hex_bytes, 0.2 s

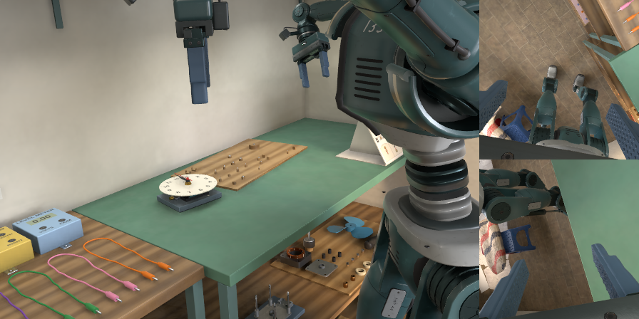R 208 245 1435, 6 83 -55, -62 46 63, 70. L -61 122 696, 0 100 0, -3 0 100, 110. Base. Camera 571, -2 32 95, 100 5 0

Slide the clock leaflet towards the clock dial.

8008008008008008005C180080080080080080000077F76680A
